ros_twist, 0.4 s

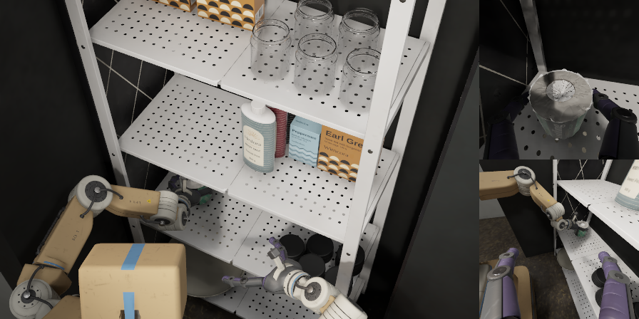R 411 -93 335, 29 84 -47, 95 -32 0, 126, tips 0 -74 146, 0 74 147. L 712 264 80, 87 27 -42, 29 -96 0, 88, tips 0 55 146, 0 -50 147. Camera -234 -442 1589, 55 32 -77, 47 -88 -2

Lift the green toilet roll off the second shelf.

right_twist: {linear: {x: 0.000, y: 0.000, z: 0.000}, angular: {x: 0.00, y: 0.00, z: 0.00}}
right_gripper: {position: 0.126}
right_thumb: {thumb_x: 0.000, thumb_y: 0.000, thumb_z: 0.000}
right_index: {index_x: 0.000, index_y: 0.000, index_z: 0.000}
left_twist: {linear: {x: -0.017, y: -0.004, z: 0.027}, angular: {x: 0.00, y: 0.00, z: 0.00}}
left_gripper: {position: 0.068}
left_thumb: {thumb_x: 0.000, thumb_y: -0.016, thumb_z: -0.002}
left_index: {index_x: 0.000, index_y: 0.012, index_z: -0.003}
